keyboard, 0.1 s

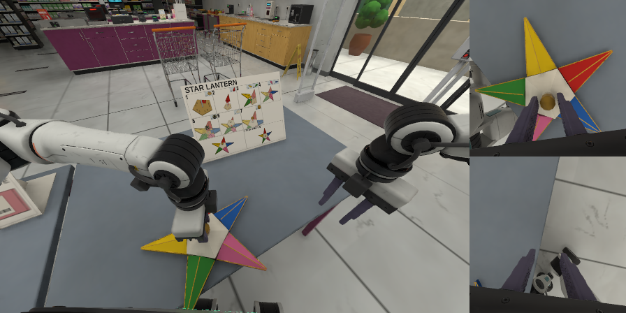R 263 394 188, 0 100 0, 54 0 -84, 50. L -80 422 150, 0 100 -1, -4 1 100, 38. Base. Camera 492, 0 72 70, 100 0 0

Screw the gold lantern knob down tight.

L> q12
